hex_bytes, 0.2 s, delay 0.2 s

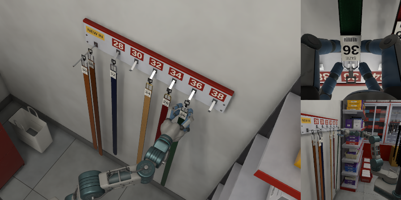R 252 1171 754, 51 0 86, -61 -71 36, 50, tips 0 -33 155, 33 0 156, 0 35 157, -35 0 156. Base. Camera 2443, 7 82 57, 100 -9 0

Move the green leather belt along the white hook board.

80B7F4871800800800C888008008008008008008008008008008007F3800800800
